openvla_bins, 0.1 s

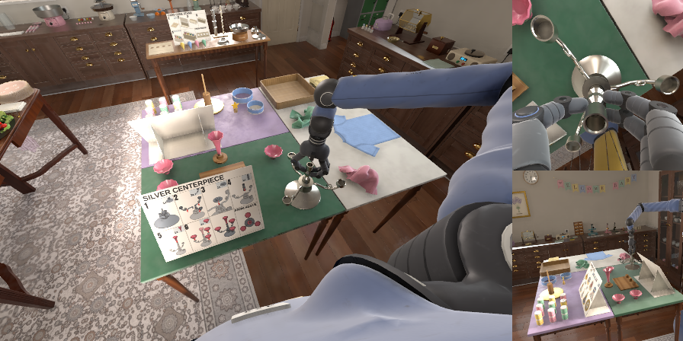R 228 7 906, 3 65 76, 93 26 -25, 21, tips 0 -26 159, 15 17 161, -15 18 161. Base. Head -24 49. Camera 871, -2 -65 -76

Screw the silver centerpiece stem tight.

128 128 128 129 152 157 10 128 128 128 128 128 128 128 128 128 128 128 128 128 128
